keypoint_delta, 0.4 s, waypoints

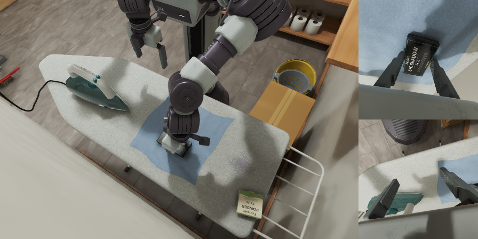R -153 556 553, 0 100 0, 85 0 -53, 104. L -77 673 271, -19 97 12, -56 0 -83, 62. Camera 1567, -8 88 47, 100 9 0

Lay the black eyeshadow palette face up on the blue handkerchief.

R500500499 L500502501492500487509500512
